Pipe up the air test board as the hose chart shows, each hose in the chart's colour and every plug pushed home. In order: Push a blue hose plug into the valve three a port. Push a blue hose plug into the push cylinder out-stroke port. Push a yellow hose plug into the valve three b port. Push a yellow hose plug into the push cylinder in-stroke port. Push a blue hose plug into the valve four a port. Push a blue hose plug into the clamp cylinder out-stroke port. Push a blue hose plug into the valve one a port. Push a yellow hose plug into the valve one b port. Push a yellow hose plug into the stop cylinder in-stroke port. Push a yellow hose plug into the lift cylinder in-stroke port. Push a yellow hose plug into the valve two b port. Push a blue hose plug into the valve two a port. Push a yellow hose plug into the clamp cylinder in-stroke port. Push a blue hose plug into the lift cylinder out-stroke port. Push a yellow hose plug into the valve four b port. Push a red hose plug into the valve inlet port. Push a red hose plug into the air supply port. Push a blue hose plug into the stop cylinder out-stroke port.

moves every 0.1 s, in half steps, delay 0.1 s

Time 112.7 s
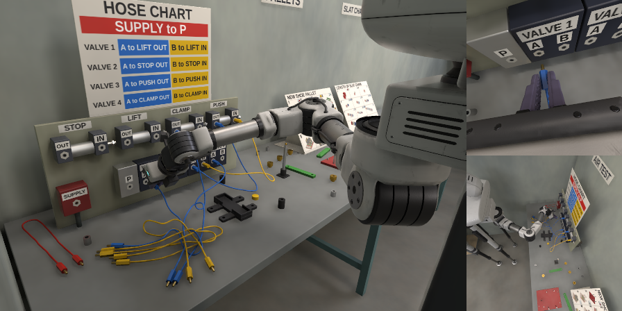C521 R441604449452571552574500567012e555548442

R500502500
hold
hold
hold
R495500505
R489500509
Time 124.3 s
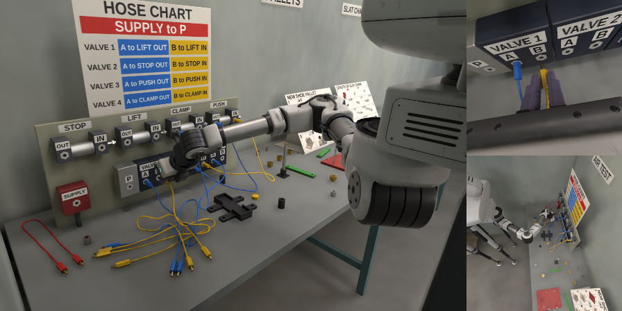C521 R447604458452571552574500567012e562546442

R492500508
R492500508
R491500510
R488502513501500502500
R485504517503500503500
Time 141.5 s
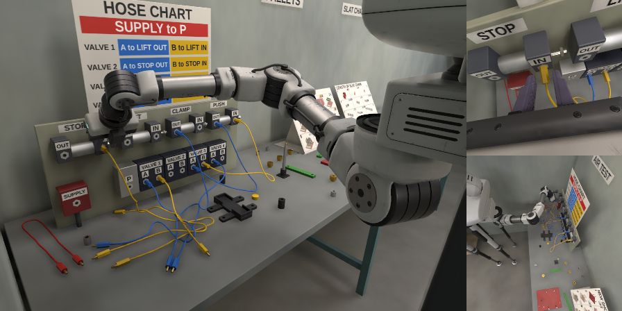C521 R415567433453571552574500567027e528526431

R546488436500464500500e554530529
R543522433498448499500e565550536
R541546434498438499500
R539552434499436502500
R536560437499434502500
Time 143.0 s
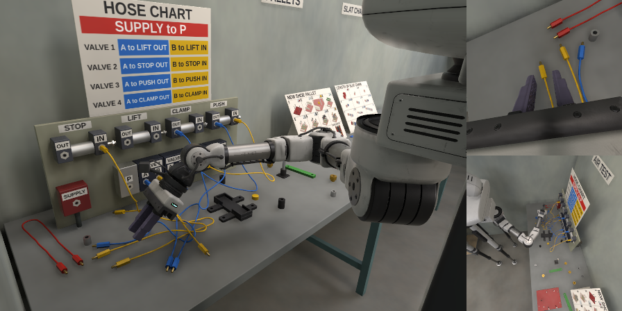C521 R442612395442570460443501582027e564570441

R502506499
hold
R500500500
R498502499
R491512494502500499500
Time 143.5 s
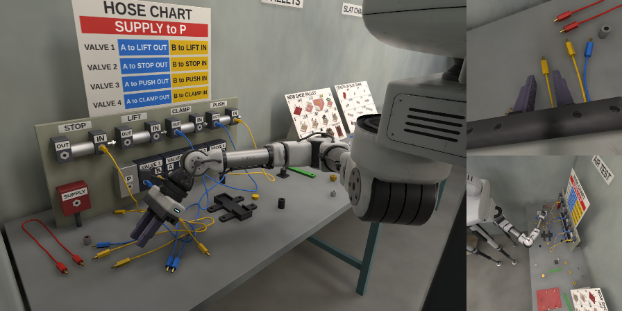C521 R443615394444570456438501579027e563572441

R485524488
R476534483502500499500
R472540480502500499500
R474534481
R481526485
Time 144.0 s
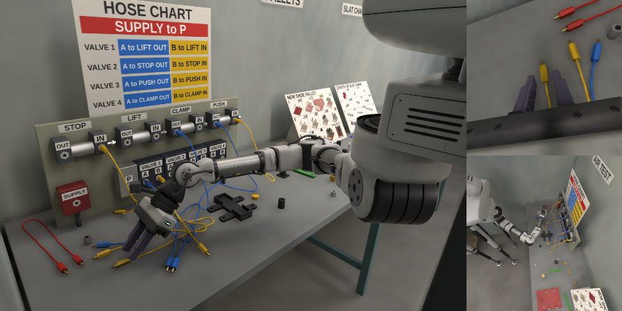C521 R438622390445572457438500579027e557574441

R490514491
hold
hold
R500500500500500500473
hold
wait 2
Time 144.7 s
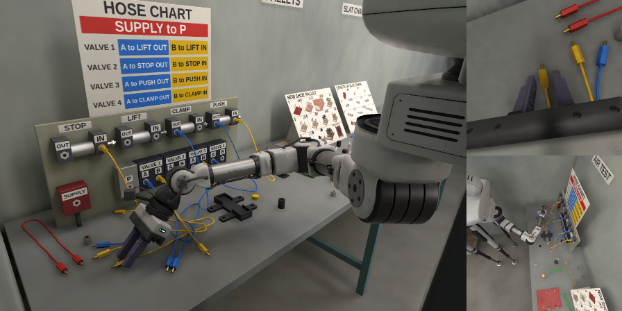C521 R436625389445572457438500579027e554576440

hold
hold
hold
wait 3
R501484502
R505462505500502500500
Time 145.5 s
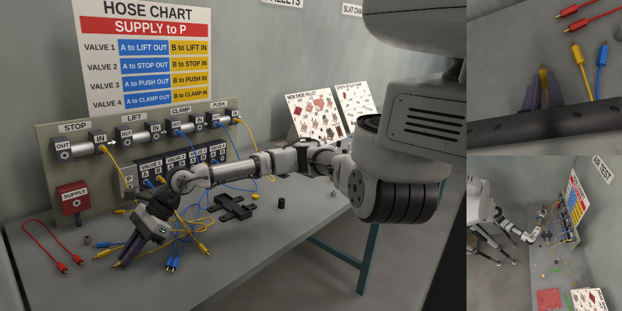C521 R436625389445572457438500579011e554576440

R510436517500514500500
R513418528500530500500
R516410540500546500500
R518410548500558500500e542436507
R522412558500564500500e538442504
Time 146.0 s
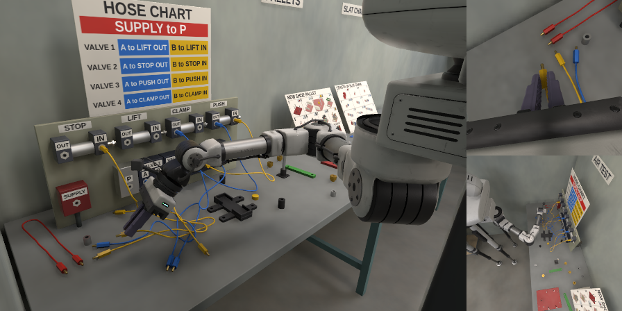C521 R439605396436572473460499592011e560564442

R523414562498566499500e531448502
R526420565498566499500e523446498
R529418570500568500500e517444498
R531424575500568500500e507448496
R531422585500566500500e504436493
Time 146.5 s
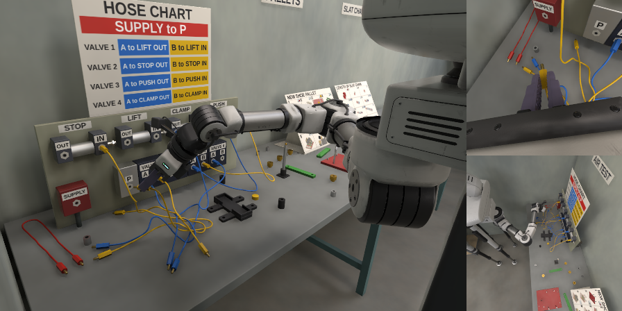C521 R446583413431571513519500598011e568550442

R529434601501564498500e502442492
R526442617501562498500
R520456626500554500500
R510472623502544501500
R494490606502528501500
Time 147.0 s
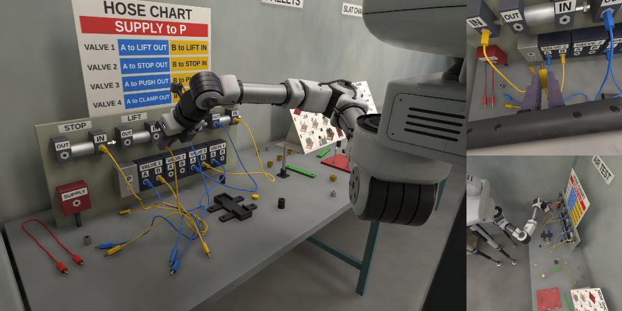C521 R453568441448571546567501575011e569537441

R478506581500516500500
R473514555
R477514533
R486508515
R495504505
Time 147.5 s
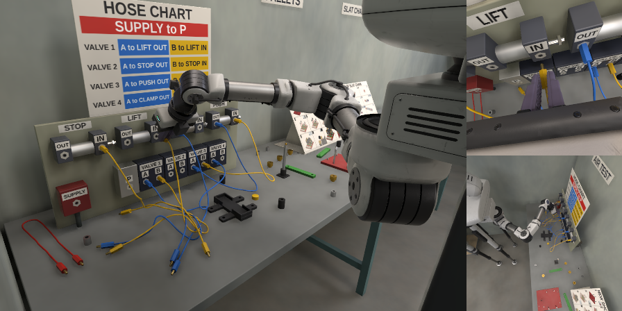C521 R448570458453571552574500567011e565537441

hold
hold
hold
hold
hold
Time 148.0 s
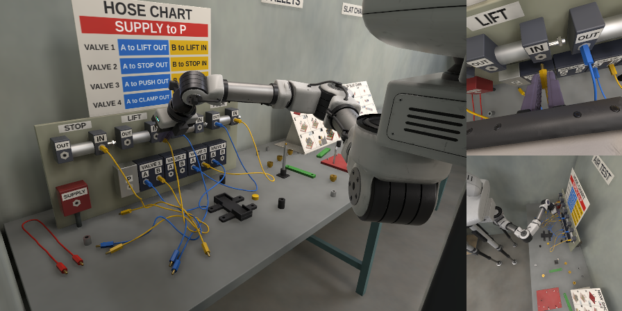C521 R448570458453571552574500567011e564538441

hold
hold
R494498507501502498500
R489496511501504498500
R489498511
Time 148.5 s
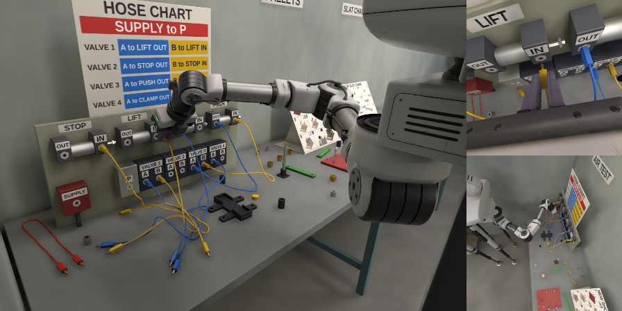C521 R447570459454572552575500566011e564538441

R494500509
R494500509
R491500510
R488502513502500501500
R485502517503500503500
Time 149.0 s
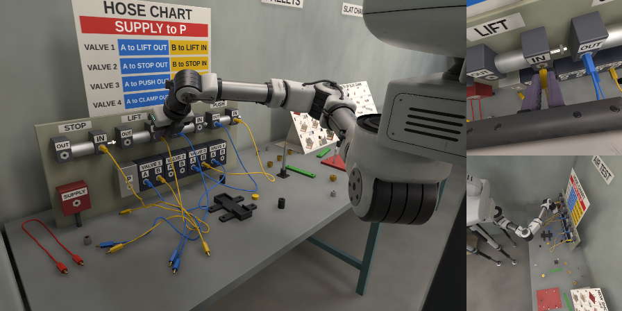C521 R445570461455572553575500566011e561537441

R483502518505500505500
R482504520
R482504520
R488502515
R494500507502500501500
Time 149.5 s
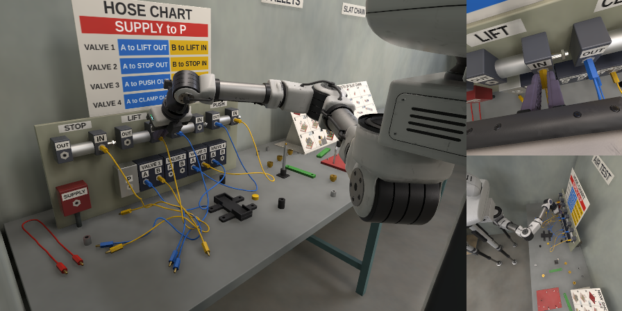C521 R444570463454571553575500566011e559538441

R502498499498500499500
R503496497498500499500
hold
hold
R502498499500500500516
hold
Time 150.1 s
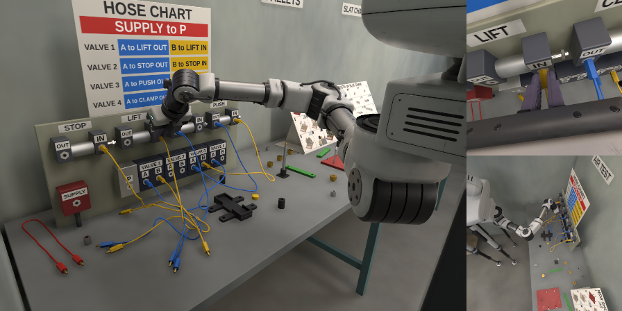C521 R444570463455572552575500566011e559538441

hold
R501498498
hold
hold
hold
R508488492
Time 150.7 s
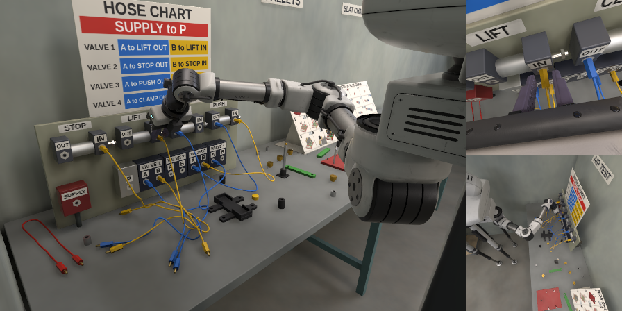C521 R444569462455572552575500566027e560538441

R515476481
R528460464500494500500
R539454448500484500500
R540472438500466500500
R534498435500450500515
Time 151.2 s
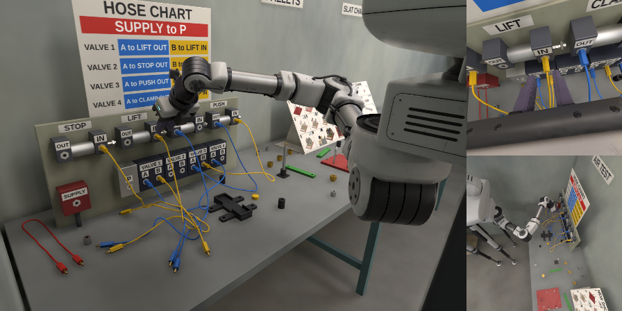C521 R450561454450572549570500572027e565534440

R528518435498440499500
R526524436498436499500
R526526436498436499500
R527526437500436500500
R529528438500436500500
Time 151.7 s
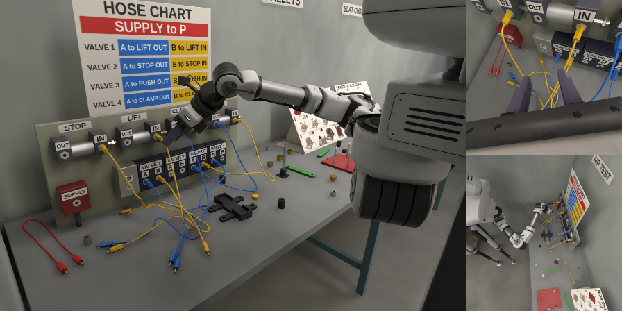C521 R458566437433573516523499597042e582545440

R530526436498438499500
R530526436498438499500
R531526438500436500500
R532530442500436500500
R534536445499436498500
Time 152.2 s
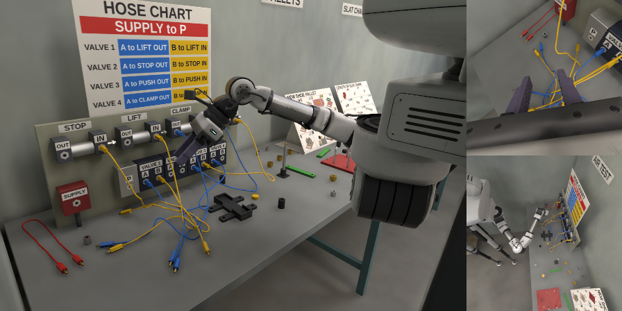C521 R466573420435573478467499594042e588560439

R533546453499436498500
R533556463500438500500
R532568473500438500500
R532578480501438498500
R532588490501438498500
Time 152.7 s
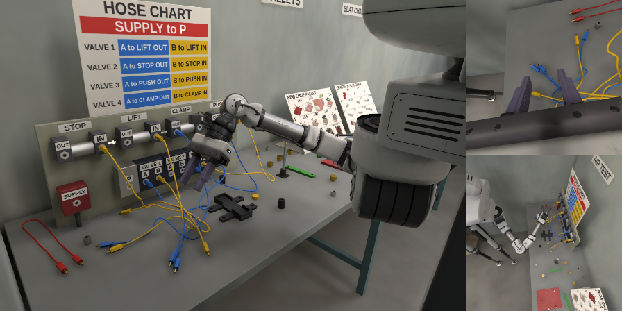C521 R474587410458573447421500561042e584574438

R531594500500438500500
R530594504500440500500
R528588505502446499500
R520566503502462499500
R512540503502476501500
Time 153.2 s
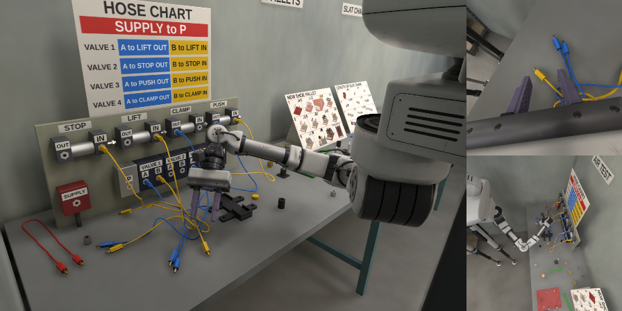C521 R482611410491574433401500514042e576584437

R507518504502488501500
hold
R500500500
hold
R499500498500502500500
R500508494500506500500
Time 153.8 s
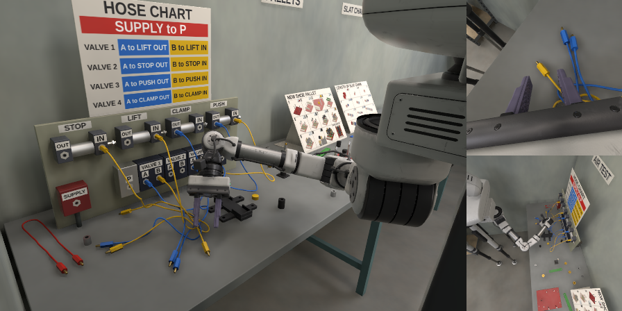C521 R483614410496574433400500506042e574585436

R503518488500510500500
R504524485500514500500
R503526480500516500500
R502528478500514500500
R499530475500512500500
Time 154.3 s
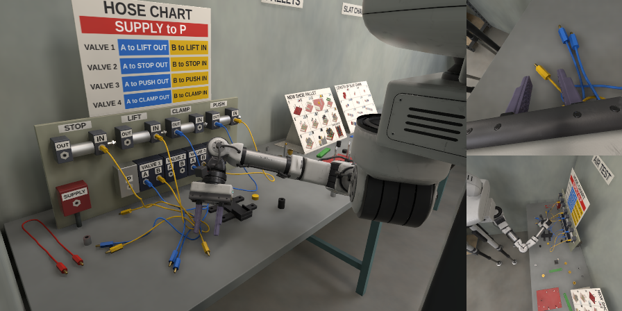C521 R484619407489574434401500516042e578589434

R496528476
R497524481
R499514489
hold
R500500500
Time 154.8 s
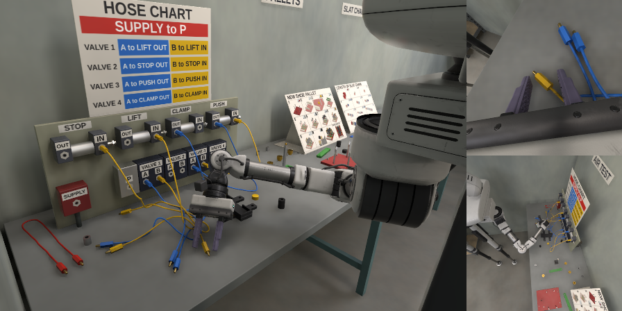C521 R483625402486574434402500521042e580594432

R500500500500500500460
R500500500500500500460
R500500500500500500460
R500500500500500500460
hold
hold
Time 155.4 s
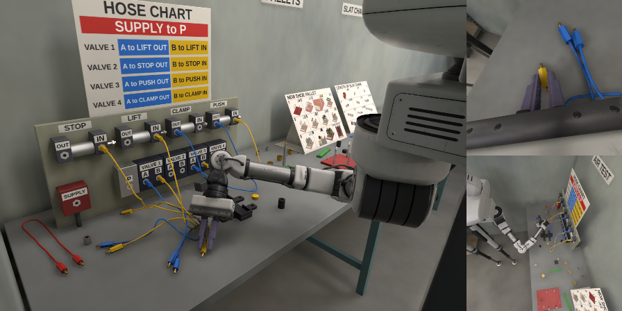C521 R483625402486574434402500521011e581594432

hold
hold
hold
hold
R499484502
R504466501
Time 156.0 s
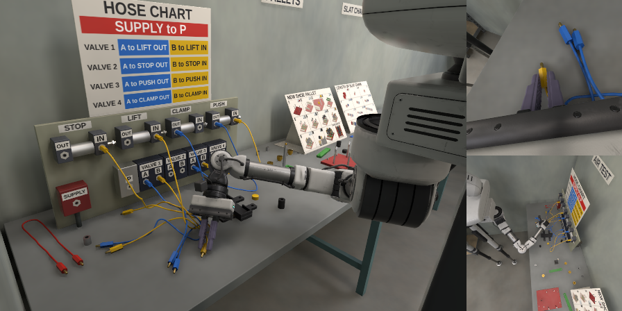C521 R483625402486574434402500521011e580594432

R518454478500502500500
R536454450500506500500
R553464421500508500500
R561476405498512499500
R560472415496528499500
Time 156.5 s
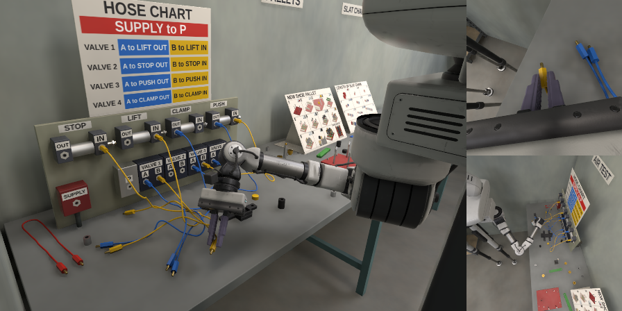C521 R491615390483575436403499525011e588591431

R550458445496544501500e593514448
R527448499495554503500e584506450
R502446546495560503500e566494462
R487450579496564501500e550486474
R479454592498566501500e538484481
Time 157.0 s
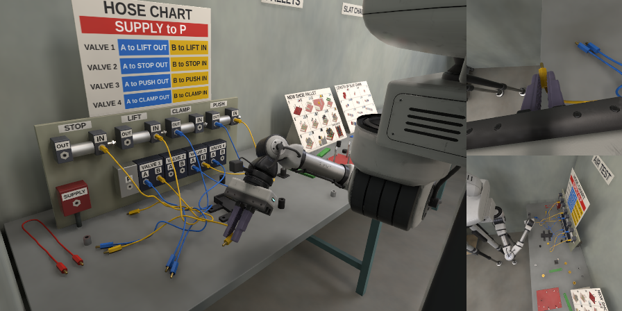C521 R499603387455572448424499565011e609593420

R478458598499566504500
R480464598499564504500
R482472597499564504500
R485476595501566504500
R487480594501566504500
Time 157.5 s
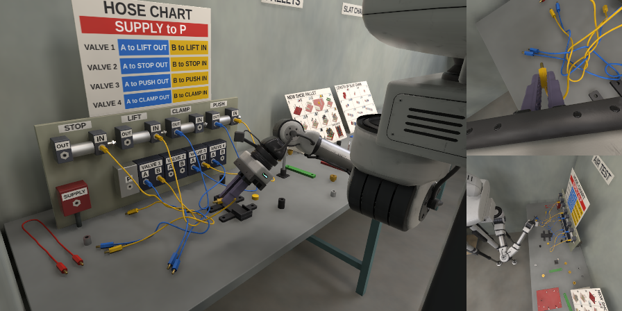C521 R494594413431570481473500596011e617588416

R487484594501564502500e500490506
R486490596501564502500
R484494597501566502500
R482498599501566504500
R472504602501564502500
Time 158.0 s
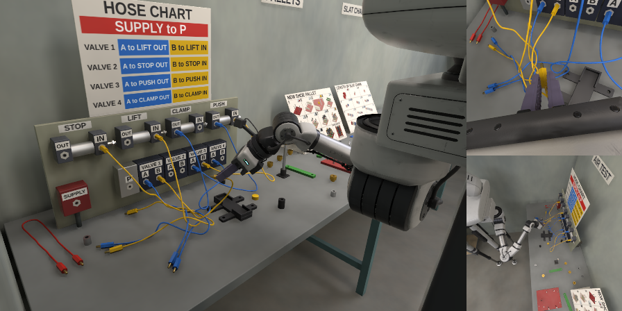C521 R491590438430568524532500595011e616585418

R457518606501560502500
R442532607504554501500
R431542595504542501500
R427546580502530501500
R430546558502518501500
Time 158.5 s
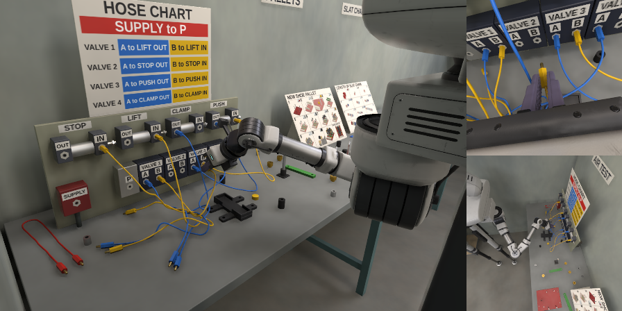C521 R477596464447566553571500570011e597586430

R438542537
R451534522502502499500
R463524513
R478514504
R492506500500500500500
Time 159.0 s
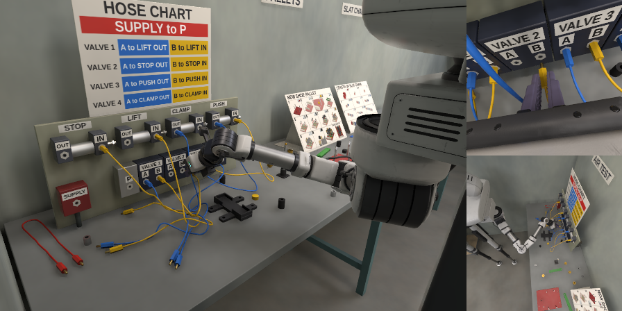C521 R465605473450565557575500566011e582588434

R499502498
hold
hold
R496502507
R492504514498500499500
R492504514
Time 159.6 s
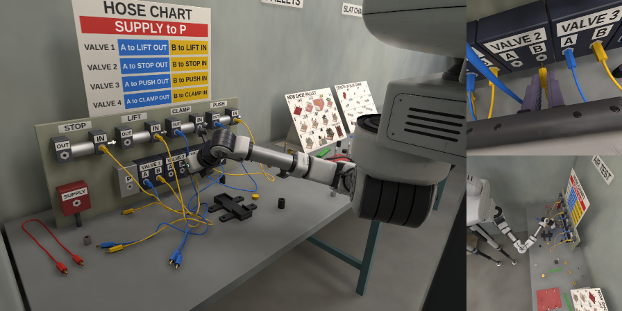C521 R464606473450566557575500566011e580589434

R493502511
R491498510
R491498512
R488502513502500501500
R485504517503500503500
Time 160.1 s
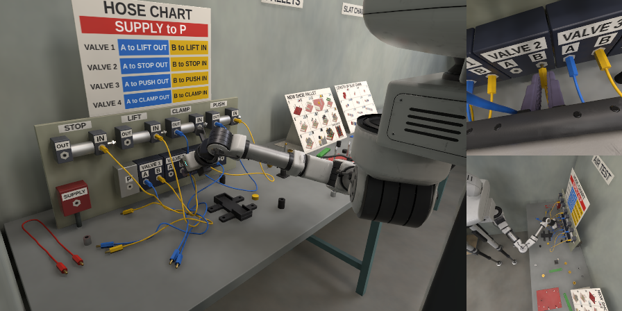C521 R462606476450566556575500566011e578588435

R485506519
R482506522503500503500
R485506519
hold
R494502507500500500500
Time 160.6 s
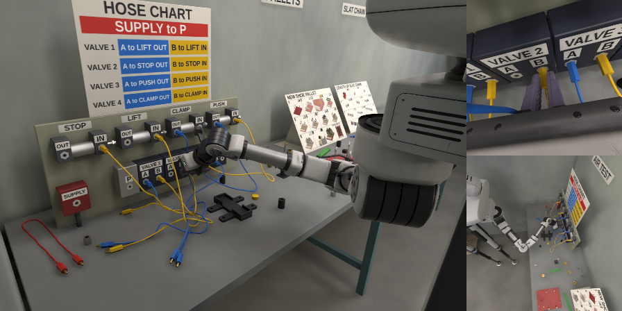C521 R460606477450565557575500566011e577588435

R502500501499500498500
R503500497
hold
R502500499498500499500
hold
hold
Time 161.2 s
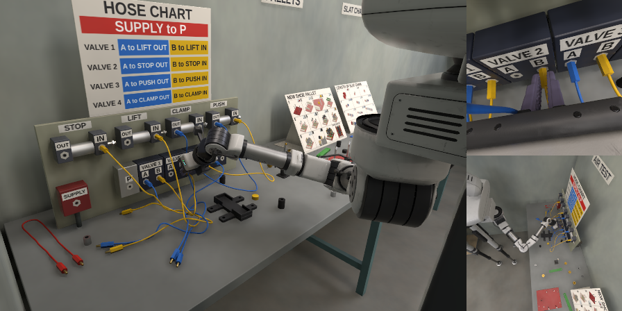C521 R460606477450566556575500566011e577588435

R502500499500500500516
hold
hold
hold
hold
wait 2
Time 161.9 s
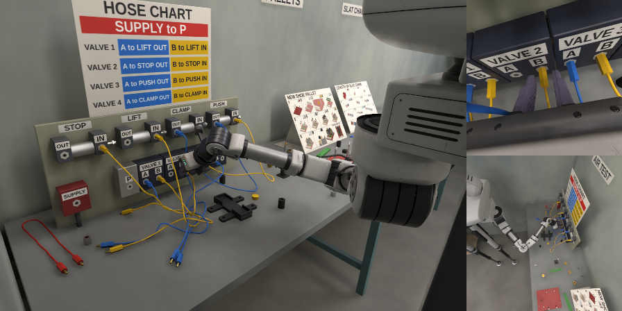C521 R461606477450566556575500566027e577588435

hold
R509490490
R518476478
R533456463
R543442449
R550436439499492498500
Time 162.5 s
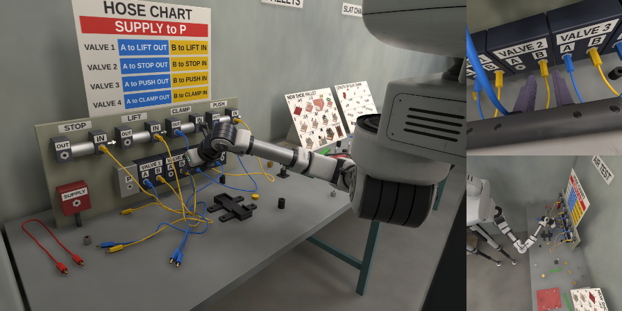C521 R466599471450566556575500566027e580587435

R548440430499478496500
R546452423497462495500e565472489
R541464416497448495500
R537474419498438493500
R529484423496434493500
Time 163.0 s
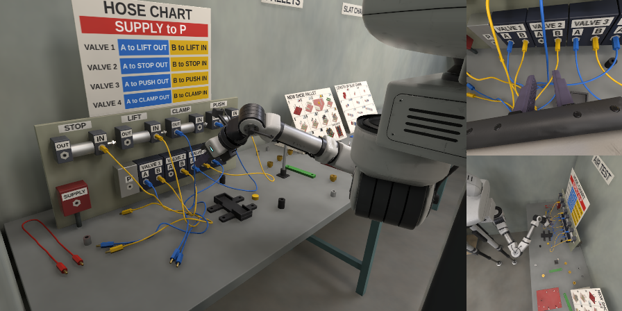C521 R477586452438569539552498585027e595581432

R524490428496434493500
R520494427498434493500
R516496428498434493500
R511500428498434493500
R504508431500434494500
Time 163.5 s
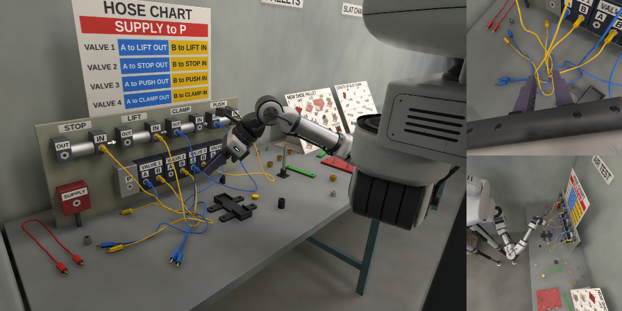C521 R483585431434574494490498599027e604579429

R497512433502434494500
R489516433502434494500e449508521
R484522436502436492500e437508524
R479528440502436492500e429504526
R474534443504436495500
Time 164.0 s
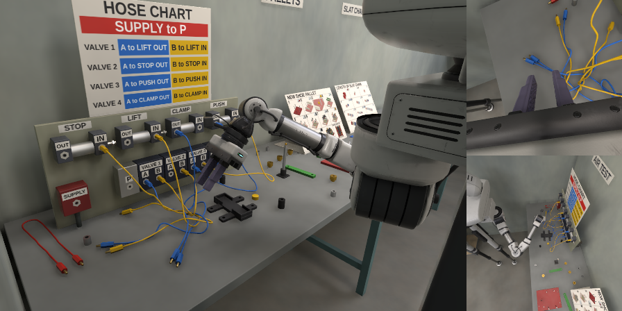C521 R481589415449578464440499580027e594580433

R470544448505436495500
R466556458505438495500
R461574477505444495500
R458586495505454497500
R468572504502470499500
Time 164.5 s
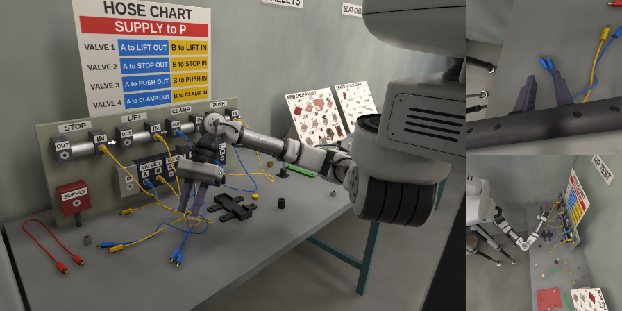C521 R472604405479582447407500537027e572582438

R480546505502482501500
R491522504502492501500
hold
hold
hold
R501510504493500502500
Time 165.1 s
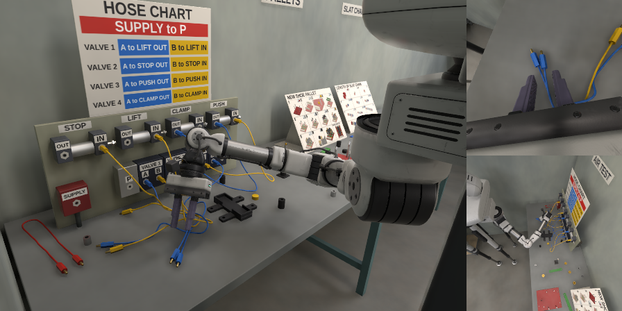C521 R468613406486583445403500525027e564584438

R502522507487500503500
R503536503484502504500
R503542497484502506500
R501538490489500503500
R497526487
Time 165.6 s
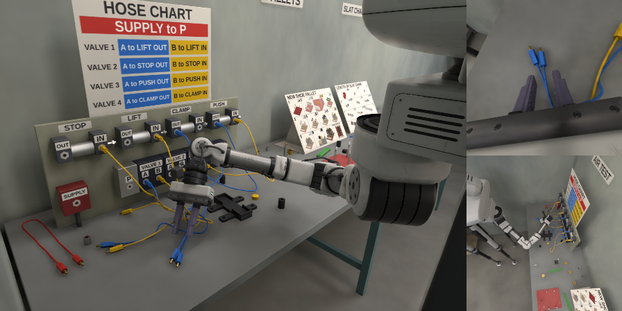C521 R468620406483576437403500526027e567591435

R497514489
R499504496500500500500
hold
R499500502500500500473
hold
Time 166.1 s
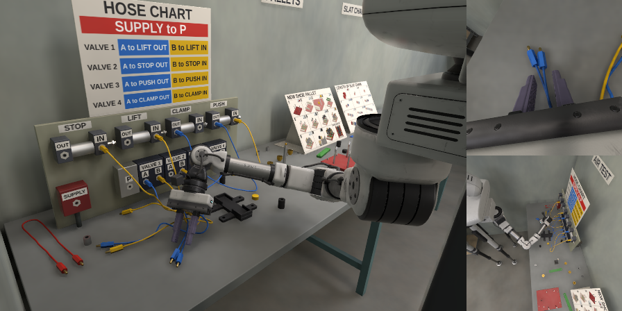C521 R468623404483574436403500526027e567594434

R500500500
hold
hold
hold
hold
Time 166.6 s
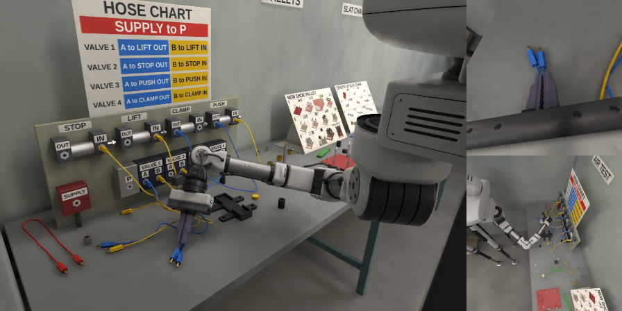C521 R468623404483575436403500526002e566594434

hold
R487496503
R473492507
R467496508
R469502508500500500525
R480502505
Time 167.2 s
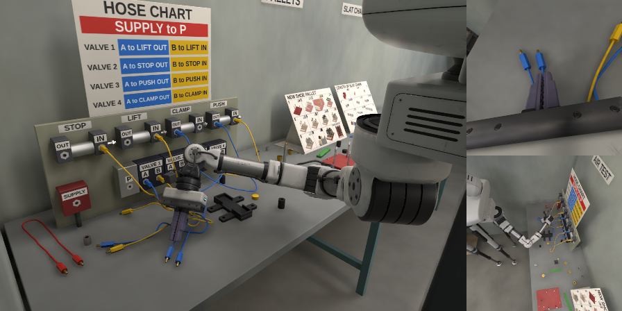C521 R463622406483575435403500525002e562592435

hold
hold
hold
hold
hold
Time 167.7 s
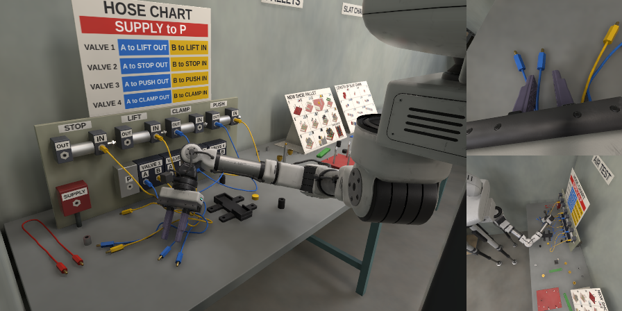C521 R461622406483575435403500525027e560592435

R498494493
R496488484
R495486482
R494486484
R497490489
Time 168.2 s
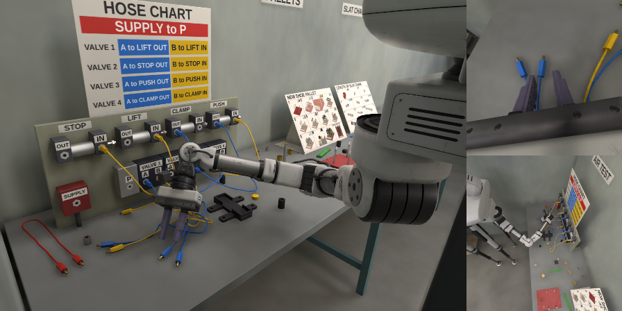C521 R460620403483575436403500526027e559591435

hold
hold
hold
hold
R502504499499508502503
R505506497498516501500
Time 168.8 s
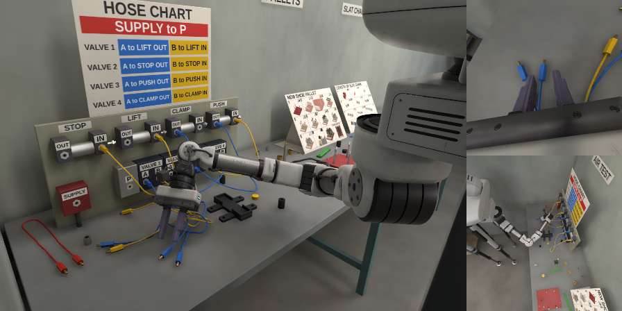C521 R460619402483575436403500526027e558591435

R505514491496524501500
R502520484498524501500
R498524479498516501500
R493522479
R493514488
